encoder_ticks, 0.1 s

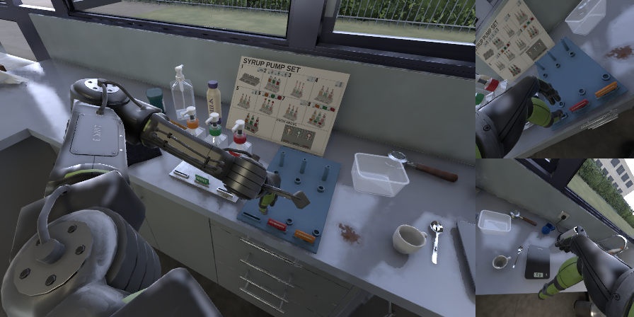R joints 99 23 -62 79 -119 100 -133, 585 -108 372, 0 0 -100, 100 0 0, 96, tips 15 -12 123, 21 106 124, 4 106 125, -13 107 122, -28 104 102. L joints 100 73 -121 137 36 -74 97, 390 298 81, 1 0 -100, -94 -35 -1, 17, tips 15 -31 124, 24 -63 125, 6 -63 125, -10 -40 66, -21 -39 60. Torso joints 448. Base. Head 48 41. Camera 80 65 575, 50 56 -66, 74 -67 0
3172,2308,1343,2949,696,3181,539,96,15,-12,123,21,106,124,4,106,125,-13,107,122,-28,104,102,3183,2884,674,3609,2462,1202,3152,17,15,-31,124,24,-63,125,6,-63,125,-10,-40,66,-21,-39,60,448,0,0,2048,2595,2512

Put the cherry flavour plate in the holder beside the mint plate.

3172,2308,1343,2950,697,3182,540,96,15,-12,123,21,106,124,4,106,125,-13,107,122,-28,104,102,3162,2794,698,3605,2479,1153,3217,17,15,-31,124,24,-63,125,6,-63,125,-10,-41,66,-21,-39,60,448,0,0,2048,2595,2512
